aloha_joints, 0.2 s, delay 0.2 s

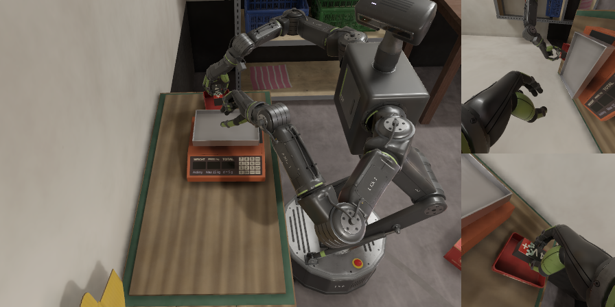R joints 76 60 -74 109 58 -68 46, 532 -260 106, 2 -1 -100, 100 10 2, 30, tips 16 24 124, 24 69 125, 7 70 125, -10 43 56, -22 41 51. L joints 81 55 -56 118 89 -51 -45, 493 103 298, 73 -19 -65, 11 98 -17, 31, tips 14 -23 124, 23 -70 125, 6 -70 125, -10 -40 66, -22 -39 59. Torso joints 353. Base. Camera 470 883 1012, 1 -66 -75, -100 1 -3
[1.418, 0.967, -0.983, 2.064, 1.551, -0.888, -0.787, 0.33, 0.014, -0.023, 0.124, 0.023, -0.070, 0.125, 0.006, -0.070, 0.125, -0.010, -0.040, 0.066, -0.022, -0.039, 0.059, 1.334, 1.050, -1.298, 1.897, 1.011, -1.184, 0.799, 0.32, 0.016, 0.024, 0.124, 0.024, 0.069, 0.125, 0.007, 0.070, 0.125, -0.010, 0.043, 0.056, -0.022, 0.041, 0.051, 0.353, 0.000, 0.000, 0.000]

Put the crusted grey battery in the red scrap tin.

[1.418, 0.968, -0.982, 2.065, 1.551, -0.888, -0.788, 0.33, 0.014, -0.023, 0.124, 0.023, -0.070, 0.125, 0.006, -0.070, 0.125, -0.010, -0.041, 0.065, -0.021, -0.039, 0.059, 1.263, 1.052, -1.319, 1.867, 0.968, -1.100, 0.769, 0.17, 0.018, 0.049, 0.116, 0.022, 0.058, 0.122, 0.006, 0.057, 0.121, -0.010, 0.043, 0.056, -0.021, 0.041, 0.052, 0.353, 0.000, 0.000, 0.000]
